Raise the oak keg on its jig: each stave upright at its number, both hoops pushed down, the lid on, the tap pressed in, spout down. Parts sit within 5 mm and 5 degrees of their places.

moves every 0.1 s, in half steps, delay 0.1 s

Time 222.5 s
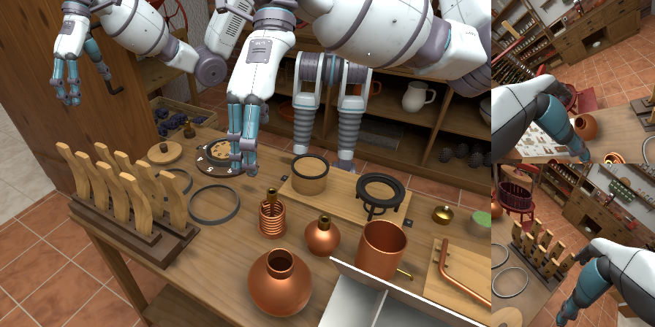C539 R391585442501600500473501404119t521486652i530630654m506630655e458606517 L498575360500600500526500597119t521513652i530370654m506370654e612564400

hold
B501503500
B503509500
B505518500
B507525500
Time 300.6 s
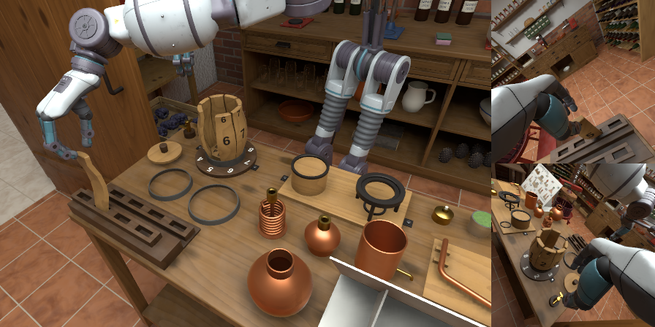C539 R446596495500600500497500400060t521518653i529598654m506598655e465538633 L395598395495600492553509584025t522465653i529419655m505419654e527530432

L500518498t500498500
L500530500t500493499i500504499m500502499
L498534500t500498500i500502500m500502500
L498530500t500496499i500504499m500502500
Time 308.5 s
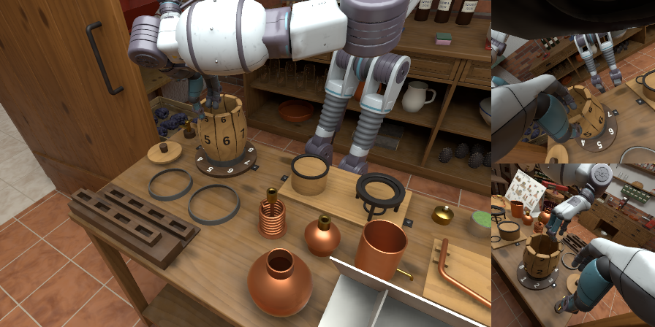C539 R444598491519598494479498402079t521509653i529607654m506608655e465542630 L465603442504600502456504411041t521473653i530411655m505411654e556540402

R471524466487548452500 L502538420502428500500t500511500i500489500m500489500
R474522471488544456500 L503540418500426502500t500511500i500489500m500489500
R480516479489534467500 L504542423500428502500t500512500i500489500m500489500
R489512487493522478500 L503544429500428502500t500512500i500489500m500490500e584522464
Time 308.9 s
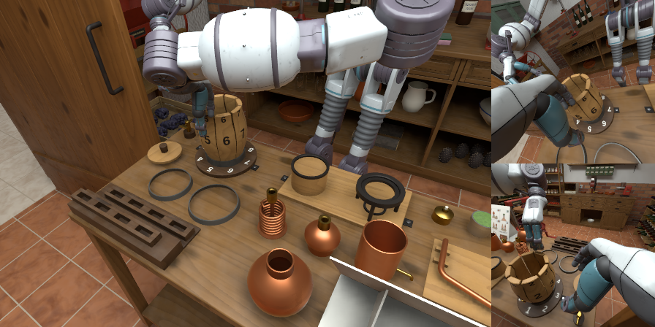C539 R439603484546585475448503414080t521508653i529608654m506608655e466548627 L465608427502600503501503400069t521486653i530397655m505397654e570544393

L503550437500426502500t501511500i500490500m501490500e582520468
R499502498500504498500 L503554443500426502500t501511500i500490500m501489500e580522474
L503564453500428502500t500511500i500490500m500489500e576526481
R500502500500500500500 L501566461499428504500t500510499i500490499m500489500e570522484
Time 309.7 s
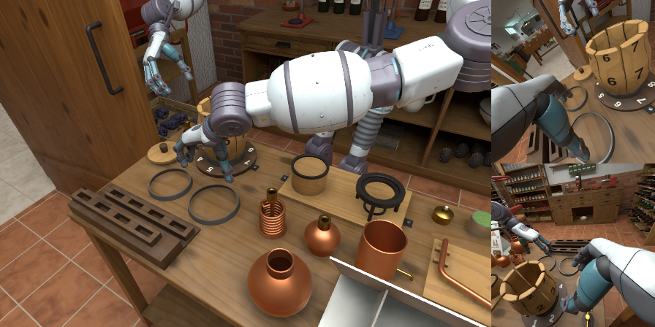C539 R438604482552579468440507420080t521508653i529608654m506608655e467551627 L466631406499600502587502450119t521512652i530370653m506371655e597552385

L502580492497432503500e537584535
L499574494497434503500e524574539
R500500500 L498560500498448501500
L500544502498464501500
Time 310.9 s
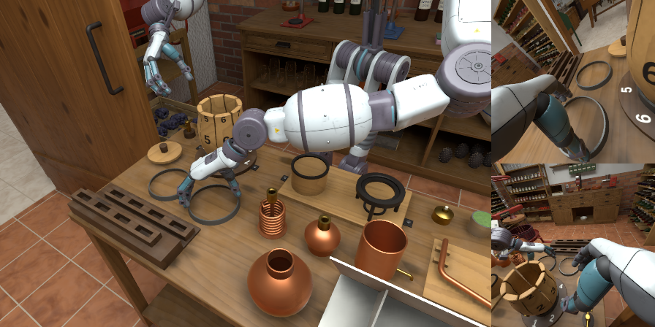C539 R438604482552579468440507420080t521508653i529608654m506608655e467550627 L466653403497600499599503514119t521514652i530370653m506370655e605573395

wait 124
Lt500502500i500497499
Lt500511496i500488494m500492496
Lt499520489i500479486m500482488
Lt502524483i500476480m500480485
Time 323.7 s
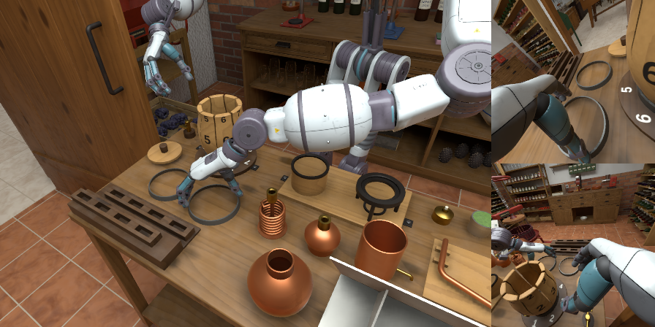C539 R438604482552579468440507420080t521508653i529608654m506608655e467550627 L466653403497600499599503514119t521521649i530363651m506365652e605573395

Lt502519485i500483485m500482485
Lt501511489i500490489m500487488
Lt498505494m500491492
hold
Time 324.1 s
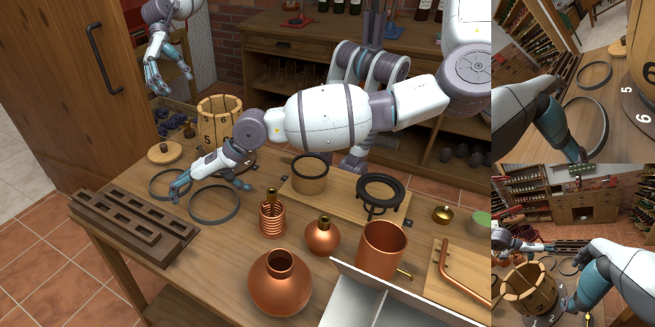C539 R438604482552579468440507420080t521508653i529608654m506608655e467550627 L466653403497600499599503514119t523544632i530342632m506343634e605573395

Lt499499500i500500501m500500501
L500510500t500495503i500504505m500505505
L500524500t501493508i500508508m500509508
L500534500t500490510i500507506m500506505
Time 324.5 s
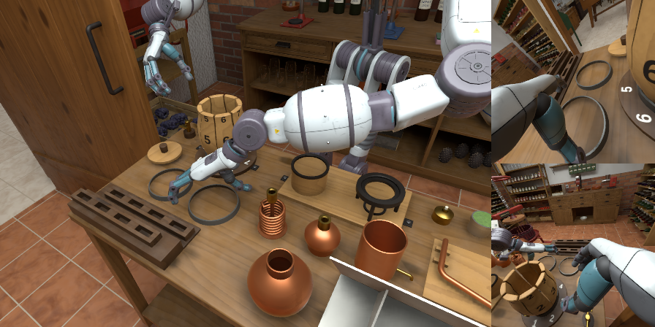C539 R438604482552579468440506420080t521508653i529608654m506608655e467550627 L466654403497600499599503514119t521542632i530343634m506343635e604573395

L500534498t500496505i500507506m500505505
L500524498t500495503i500507506m500506505
L500512500t500493503i500509507m500509507
Lt500490506i500511508m500511508
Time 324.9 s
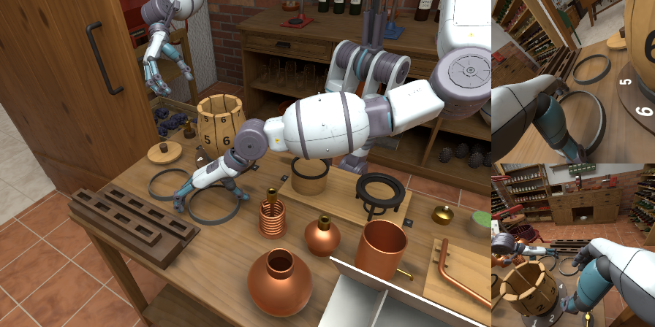C539 R438604482552579468440507420080t521508653i529608654m506608655e467550627 L466660403497600500599503514119t521534640i530353643m506352643e604575397

Lt500492505i500511507m500511508
Lt500496503i500511507m500511507
Lt500509495i500511506m500513506
Lt500506496i500503501m500503500
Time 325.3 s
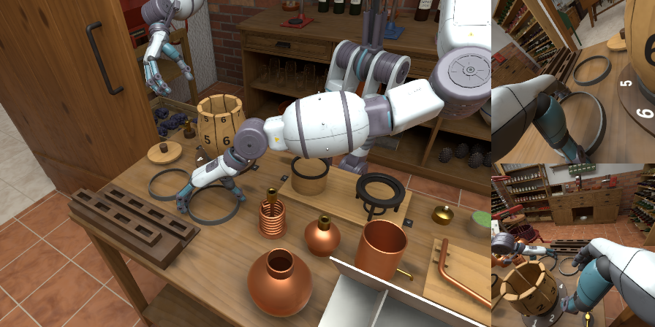C539 R438604482552579468440507420080t521508653i529608654m506608655e467550627 L465659403496600499599504514119t521527645i530364651m506361651e603575397

Lt500496500i500507501m500504499
Lt500491504i500504500m500504499
Lt500495502i500502500
L502504500t500501499i500503500m500501500
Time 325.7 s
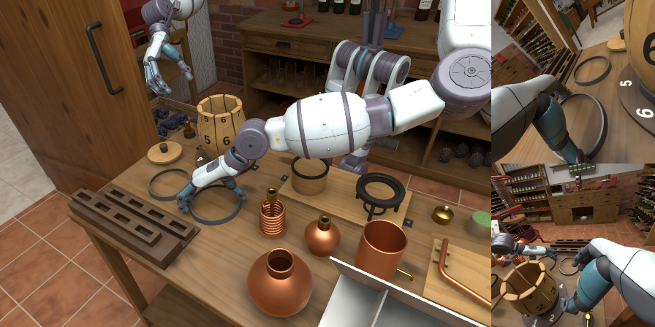C539 R438604482552579468440507420080t521508653i529608654m506608655e467551627 L465659403496600499599504514119t522529643i530367652m506364650e604576397

L500500500
L500488500t499501499i500504500
L500474500i500502499
L500442500500498498500
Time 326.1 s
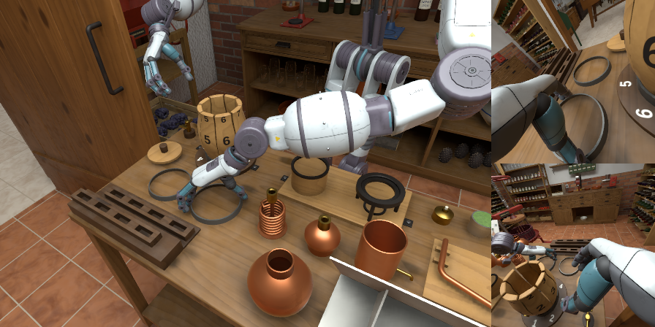C539 R438604482552579468440507420080t521508653i529608654m506608655e467551627 L465658403497600499599504514119t521531642i530370653m506365650e604575397

L500414502500496498500t500494503i500502500m500503502e506466475
L494390507500494500500t501492504i500503502m500505503e505460472
L493392511500494500500t501499501i500495499m500498501e500466475
L496432507t500499501i500498500m500500501
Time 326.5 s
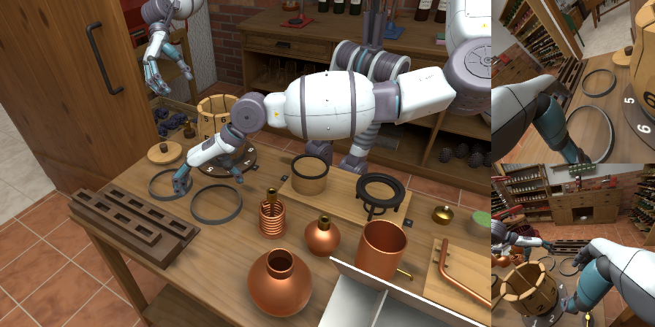C539 R438604482552579468440506420080t521508653i529608654m506608655e467550627 L465639404496600499599504517119t521524645i530372654m506368653e606570393

Lt500496503i500501501m500504502
Lt500491505i500505502
Lt500491505m500505501
R500502500
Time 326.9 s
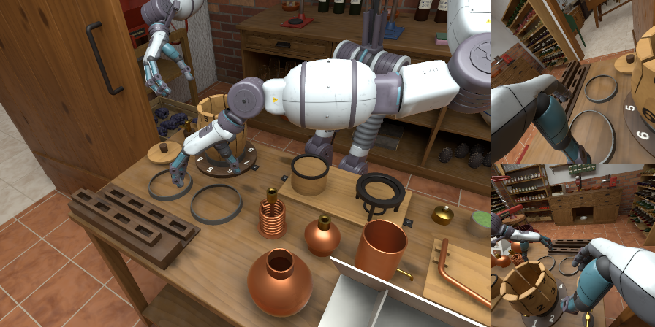C539 R438604482552579468440506420080t521508653i529608654m506608655e467551627 L465633405497600499598503518119t522520649i530372654m506371654e606567391

Lt500496502
Lt500496502
Lt500496502
L502506500t500501499i500495498m500495499
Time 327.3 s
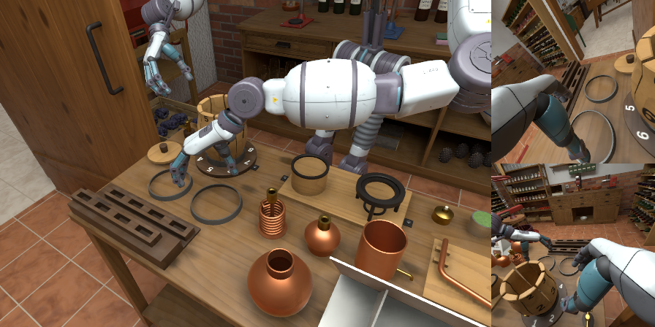C539 R438604482552579468440506420080t521508653i529608654m506608655e467551627 L465633405497600499598503518119t521514652i530373655m506373654e605567391

L504522499t500506497i500491496m500491497
L507544497500502500500t500511494i500485493m500489495
L509568496500504500500t500512494i500485492m500489494
L510580492500506500500t502511493i500485490m500489492
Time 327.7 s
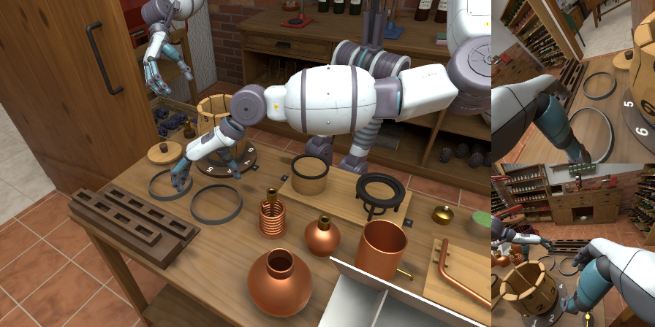C539 R438604482552579468440507420080t521508653i529608654m506608655e467551627 L466640405497600499599503517119t521521648i530366652m506362650e606569392

L512570495t500511494i500487490m500489492
L507546496500502500500t497508495i500488490m500492494
L502520499t499505497i500495495
Lt500502498
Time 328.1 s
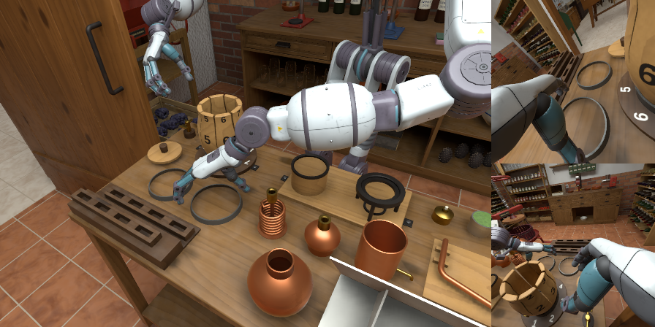C539 R438604481552579468440506420080t521508653i529608654m506608655e467551627 L467652403497600500599503514119t520534641i530349640m505350641e606573395

Li500501500
hold
L500506500t500498501i500502501m500502501
L500518500
L500532500t500501499i500500501m500501500
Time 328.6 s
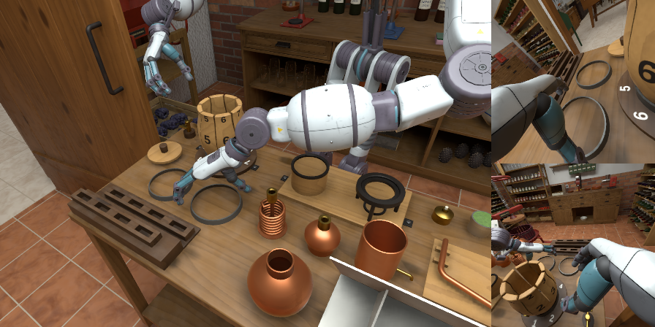C539 R438604482552579468440507420080t521508653i529608654m506608655e467551627 L467653403497600500599503514119t521535640i530350640m505350641e606573395

L500536500t500499500i500499499e492508506
L500532500t500496503i500503502m500502501
L500518500t500490506i500508503m500505502
Lt500485507i500511504m500507502
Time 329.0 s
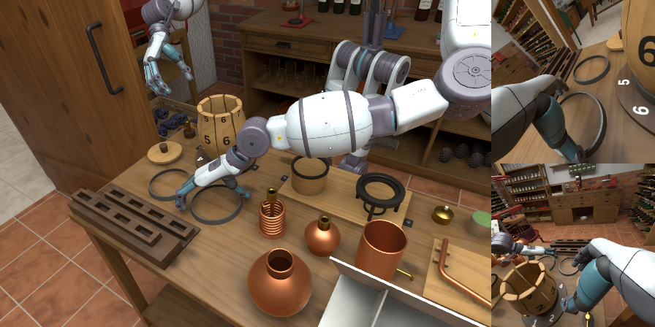C539 R438604482552579468440507420080t521508653i529608654m506608655e467551627 L467659403497600500599503514119t521533640i530352641m505351642e605575396

Li500508503
Lt500493503i500502501m500501501
hold
Lt501493502i500504502m500502502
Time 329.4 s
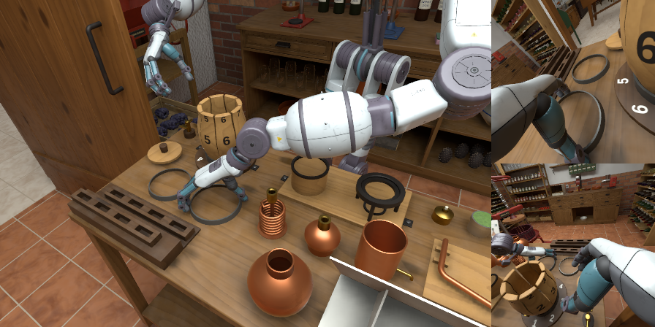C539 R438604482552579468440506420080t521508653i529608654m506608655e467551627 L467660404498600500599502514119t521524645i530361644m505357644e605575397

Lt501489504i500505504m500505503
Lt501488504i500506504
L500504498t501486505i500507504m500505503
Lt501484505i500509504m500505503
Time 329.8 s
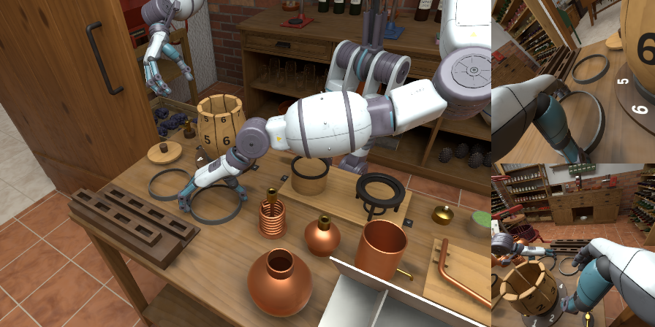C539 R438604482552579468440507420080t521508653i529608654m506608655e467551627 L467659404498600500599502514119t521523646i530362647m506361646e605575397

L500502498t500483505i500510504
L500498498t500482505i500511504m500505502
L500488498t500482505m500506502
L499474498i499512504m500507502
